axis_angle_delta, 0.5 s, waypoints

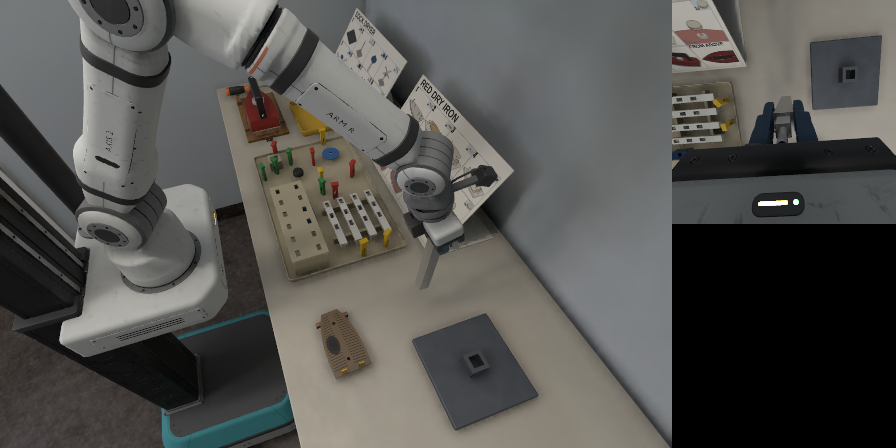R 585 -204 265, 30 1 -95, 1 -100 -1, 21. Base. Camera 306 -519 811, 16 60 -78, 95 -31 -4

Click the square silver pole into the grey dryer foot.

position: 5.5 -17.0 -3.4; rotation: -0.01 -1.00 0.07 0.5; gripper: 0.0
base: 0.0 0.0 0.0
